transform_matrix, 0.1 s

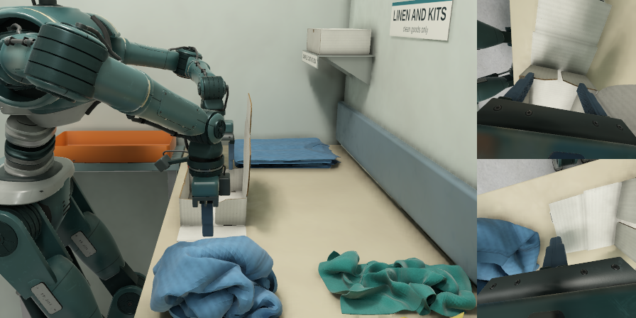R 382 -267 65, 1 4 -100, 2 100 4, 0. L 387 109 81, 0 -1 -100, 100 -4 0, 85. Base. Camera 410 -1098 455, 4 96 -28, 100 -4 0
right matrix: -1.000 0.016 0.011 0.382 0.016 0.999 0.045 -0.267 -0.010 0.045 -0.999 0.065; gripper: 0.000
left matrix: 0.036 0.999 0.001 0.387 0.999 -0.036 -0.008 0.109 -0.008 0.001 -1.000 0.081; gripper: 0.085
base: 0.000 0.000 0.000

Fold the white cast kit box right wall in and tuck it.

right matrix: -1.000 0.016 0.007 0.383 0.016 0.999 0.042 -0.282 -0.006 0.042 -0.999 0.035
left matrix: 0.028 1.000 -0.006 0.386 1.000 -0.028 -0.008 0.109 -0.008 -0.006 -1.000 0.072; gripper: 0.086
